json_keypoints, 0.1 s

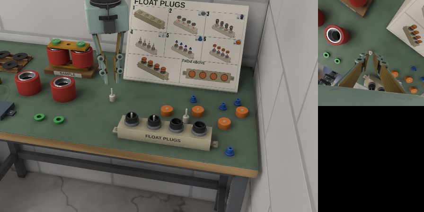R 848 -255 96, -1 -1 -100, 42 -91 0, 20. Base. Camera -65 -571 661, 80 14 -58, 18 -98 2
{"arm": {"points": [849.6, -253.9, 216.1, 839.4, -236.8, 96.1, 856.4, -273.0, 96.1]}, "base": [0.0, 0.0, 0.000]}

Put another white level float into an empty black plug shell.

{"arm": {"points": [851.6, -251.2, 207.7, 842.9, -233.1, 87.7, 859.9, -269.3, 87.7]}, "base": [0.1, 0.1, 0.000]}
